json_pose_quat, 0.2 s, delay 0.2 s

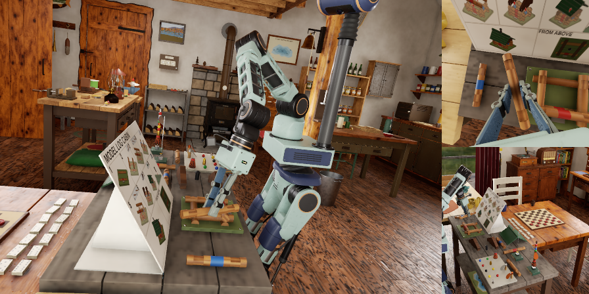R 395 498 94, 30 12 -95, 37 -93 0, 22. Base. Camera 522 1283 457, -16 -96 -23, -98 13 14
{"arm": {"position": [0.395, 0.498, 0.094], "rotation": [0.029, -0.968, -0.187, -0.163], "gripper": 0.022}, "base": [0.000, 0.000, 0.000]}

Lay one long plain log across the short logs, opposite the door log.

{"arm": {"position": [0.405, 0.445, 0.118], "rotation": [0.064, -0.902, -0.399, -0.151], "gripper": 0.000}}
